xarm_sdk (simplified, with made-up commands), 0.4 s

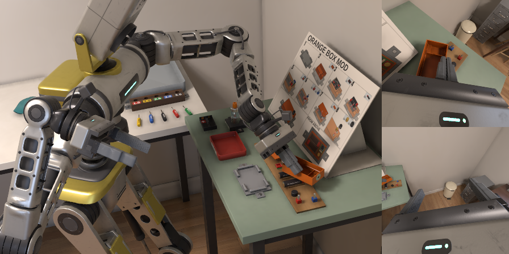R 310 -381 1251, 93 3 -37, 18 -90 39, 110. L 543 83 908, 68 -35 -65, -46 -89 0, 1. Base. Camera 772 -1229 1910, -32 78 -54, 94 32 -9
right.set_servo_cartesian([309.6, -380.9, 1251.0, 133.4, -57.2, 53.1])
right.set_gripper_position(850)
left.set_servo_cartesian([543.4, 82.7, 907.6, -179.9, -49.8, -27.2])
left.set_gripper_position(7)
base.move(0.0, 0.0, 0.0)

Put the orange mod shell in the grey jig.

right.set_servo_cartesian([309.5, -381.0, 1251.0, 133.5, -57.2, 53.0])
left.set_servo_cartesian([452.5, 94.1, 908.0, -180.2, -50.1, -51.4])
left.set_gripper_position(3)
base.move(-0.1, 0.0, 0.0)
